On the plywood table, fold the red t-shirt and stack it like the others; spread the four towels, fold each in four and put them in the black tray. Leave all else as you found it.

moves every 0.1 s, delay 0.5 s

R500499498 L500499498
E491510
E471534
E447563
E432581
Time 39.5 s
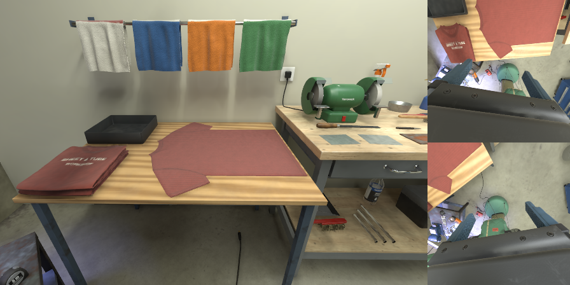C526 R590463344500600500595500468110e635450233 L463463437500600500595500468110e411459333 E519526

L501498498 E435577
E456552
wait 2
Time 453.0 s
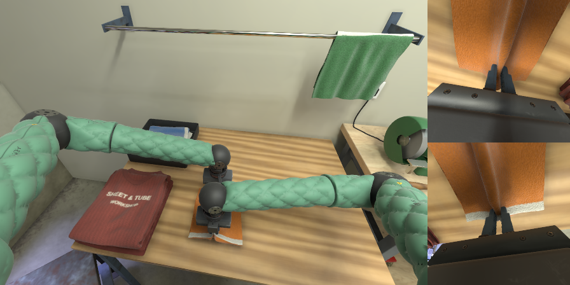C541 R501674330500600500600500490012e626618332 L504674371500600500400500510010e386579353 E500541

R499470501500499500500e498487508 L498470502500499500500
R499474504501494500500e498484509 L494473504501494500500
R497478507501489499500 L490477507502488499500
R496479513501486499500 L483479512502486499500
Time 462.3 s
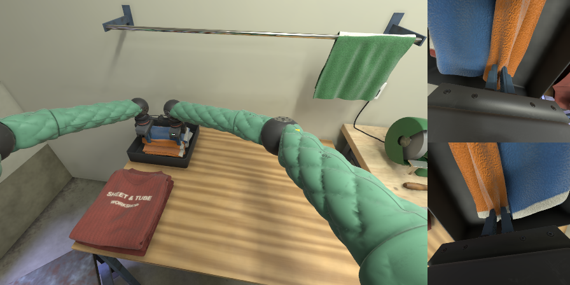C542 R456676443501600506514494599011e552593360 L416676448501600506485506401008e360578336 E500541

R502506501 L500507501
R501504500499500500500 L499504501499500501500
R501502499 L499502500
hold
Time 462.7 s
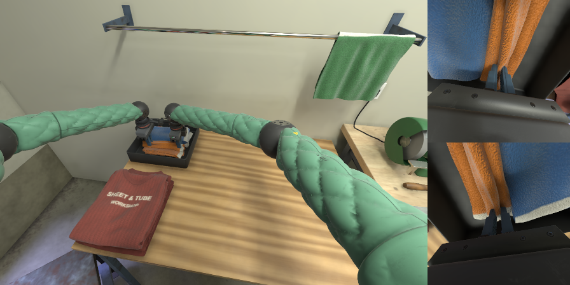C542 R456679443500600505515495599011e551596359 L416679448501600505485505401008e362580337 E500541

hold
R501490497500500499500 L498492497
R501481495 L497482496501499501500
R501475493501500499500e497490503 L498476495
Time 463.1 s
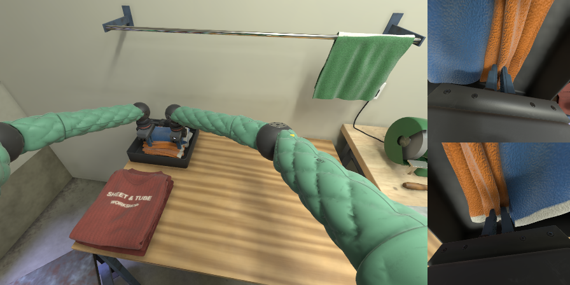C542 R456681444500600504515496599011e549597359 L416681449501600504485504401008e363581338 E500541

R500473491e498488503 L499474493501500501500
R501470491501500500500 L499471492
R500469489501500500500 L500468491e497488499
R500469488 L500468490501500500500
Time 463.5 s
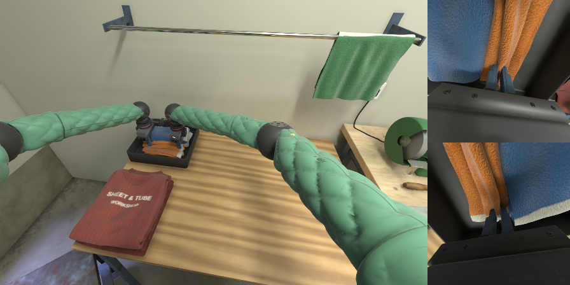C542 R456677443501600504515496599011e550595359 L415677447501600505486505401008e361579337 E500541

R499469487 L499468490
R498470485500500500500 L498470487
R499470484501500500500 L498470486
R499470482e501488502 L499470484501499500500e492490495
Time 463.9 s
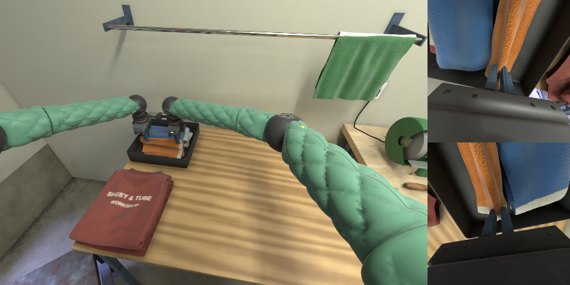C542 R456666440501600506515494599011e557589361 L415667445500600506485505401008e356573334 E500541

R498471478 L498471481
R498471474501500499500 L498471477501500500500
R498474472 L498474475
R497479470 L497479475
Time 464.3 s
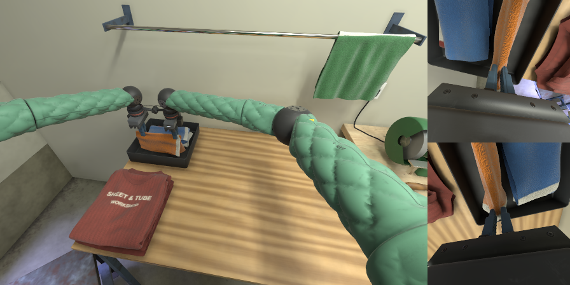C542 R455652433501600507515493599011e562583362 L414652439500600507486507401008e350567330 E500541

R496485470500500500500 L497485475500500500500
R497492470e499500500 L497493475e490499490
R497497470 L497498476e491500489
R497500469 L497500476e492502490
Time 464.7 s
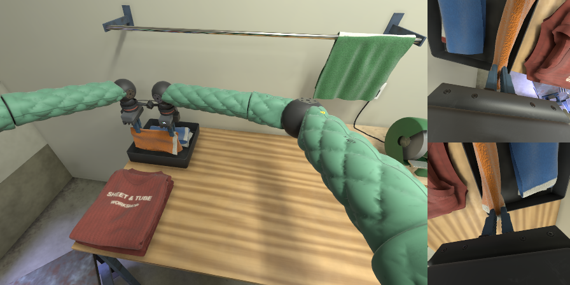C542 R453642424502600508515492599011e567578364 L413643431500600508486508401008e342562323 E500541

R497500470 L497500477e493503491
R499500480 L499500484
R501498493
hold
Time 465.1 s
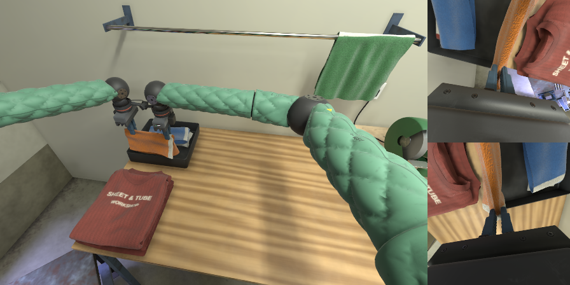C542 R451638410502600509515491599011e571577364 L411639420501600508486508401008e336560316 E500541

hold
hold
R501498499
hold
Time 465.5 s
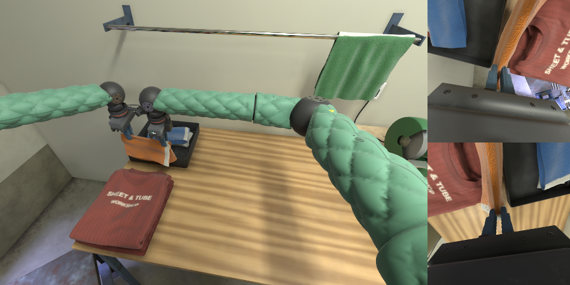C541 R450638403502600508515491599011e572578364 L410639415501600508486508401008e333559312 E500541

hold
hold
hold
hold
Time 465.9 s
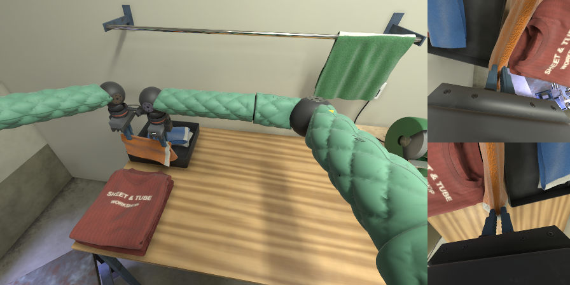C542 R450639403502600508515492599011e572578364 L410639414501600508486508401008e333559312 E500541

hold
hold
hold
hold
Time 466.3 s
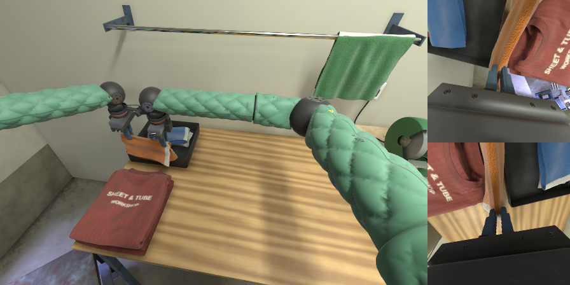C541 R450639403502600508515492599011e572578364 L410639414501600508486508401008e333559312 E500541

hold
hold
hold
hold
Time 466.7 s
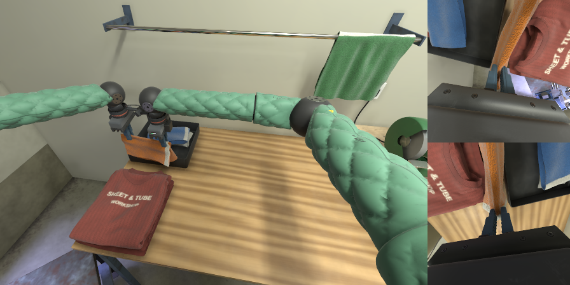C541 R450639403502600508515492599011e572578364 L410639414501600508486508401008e333559312 E500541

hold
hold
R501508499 L500507499
R501518499499500500500 L500517498
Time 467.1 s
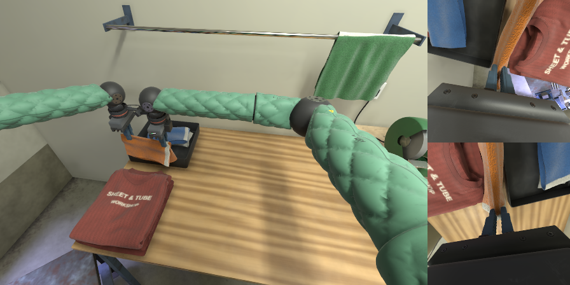C541 R450639403502600508515492599011e572578364 L410639414501600508486508401008e333559312 E500541

R501522499 L501522498500500500500
R501521500 L501521499
R502520502499500500500 L501521500499500500500
R502519504 L501522501e509511510
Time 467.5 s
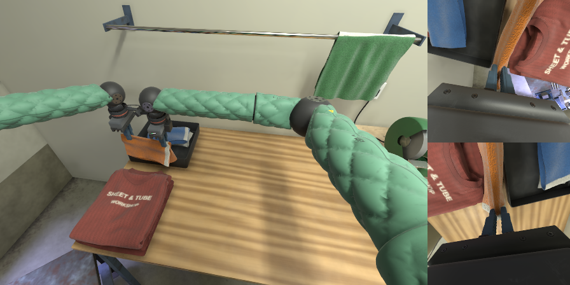C541 R450640403502600508515492599011e572579364 L410641414501600508486508401008e333560312 E500541

R502516507499500501500 L501519502e511509513
R503513511 L501515504499500501500
R504509515499500500500 L503508508
R504504517e487501500 L503503512499499500500
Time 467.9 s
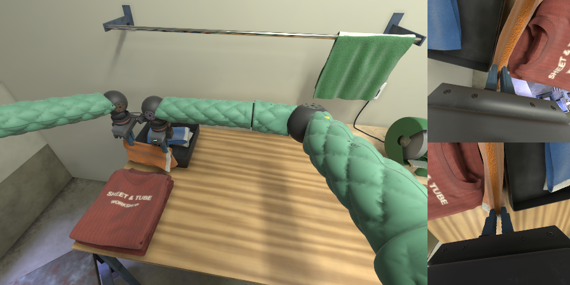C541 R450650403502600507515493599011e571584363 L410651414501600507485507401008e334564313 E500541

R505502520499500500500 L503501515
R505502522 L504501517499500500500
R504503520 L504502517
R504505519 L504503517
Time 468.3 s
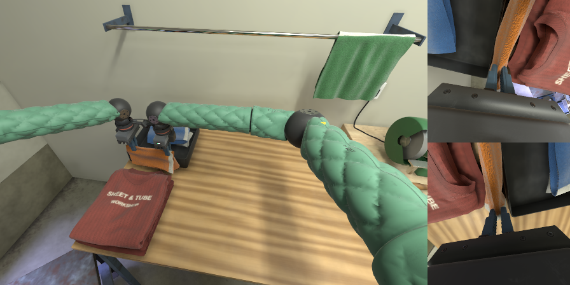C542 R451656409501600504515495599011e569587362 L411658417500600505485505401008e337566316 E500541

R504506517 L503505516501500501500
R503508515 L503506515
R503510514500500500500 L503508514
R504512513 L502511513e519510517
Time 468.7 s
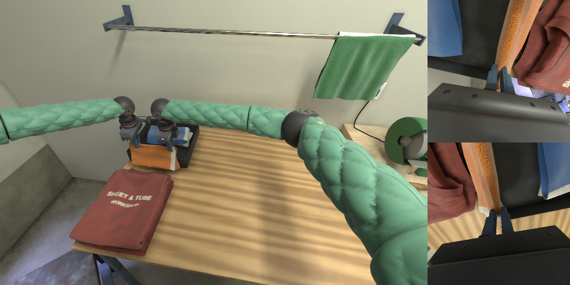C542 R452658418501600503515496599011e567587362 L412659424501600504486504401008e342568321 E500541

R503512512 L503513512e519510516
R503513512 L503513511e518513514
R503514511 L503513510e518513514
R503514510 L502513510
